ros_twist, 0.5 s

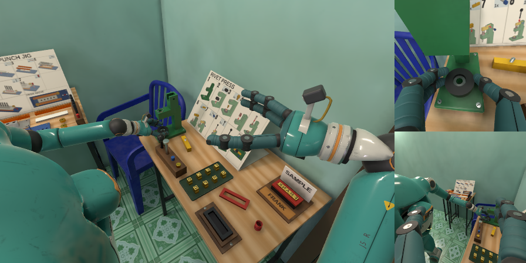R 400 -148 453, -22 97 -7, 97 23 3, 126, tips 0 -75 146, 12 74 147, -12 74 147. L 574 354 45, 87 -6 -50, -16 -98 -15, 47, tips 0 33 146, 12 -29 146, -12 -35 147. Base. Camera 130 -312 670, 56 54 -63, 70 -72 0

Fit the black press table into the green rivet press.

right_twist: {linear: {x: 0.000, y: 0.000, z: 0.000}, angular: {x: 0.00, y: 0.00, z: 0.00}}
right_gripper: {position: 0.126}
right_thumb: {thumb_x: 0.000, thumb_y: 0.000, thumb_z: 0.000}
right_index: {index_x: 0.000, index_y: 0.000, index_z: 0.000}
right_middle: {middle_x: 0.000, middle_y: 0.000, middle_z: 0.000}
left_twist: {linear: {x: 0.001, y: 0.001, z: -0.015}, angular: {x: 0.00, y: 0.00, z: 0.00}}
left_gripper: {position: 0.031}
left_thumb: {thumb_x: 0.000, thumb_y: -0.006, thumb_z: -0.001}
left_index: {index_x: 0.000, index_y: 0.004, index_z: 0.000}
left_middle: {middle_x: 0.000, middle_y: 0.003, middle_z: 0.000}
cmd_vel: {linear: {x: 0.000, y: 0.000}, angular: {z: 0.000}}
